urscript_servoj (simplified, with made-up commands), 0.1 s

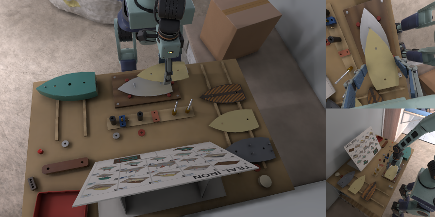R joints -25 13 -28 143 16 26 74, 316 -3 100, 0 1 -100, -100 1 0, 91. Torso joints 383. Base. Camera 795 -154 747, -43 16 -89, 20 98 7
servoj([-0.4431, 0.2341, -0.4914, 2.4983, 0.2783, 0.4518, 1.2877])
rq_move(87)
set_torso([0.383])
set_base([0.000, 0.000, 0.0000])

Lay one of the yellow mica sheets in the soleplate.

servoj([-0.2643, 0.3013, -0.4701, 2.4744, 0.3389, 0.4174, 1.0777])
rq_move(93)
set_base([0.000, 0.000, -0.0001])
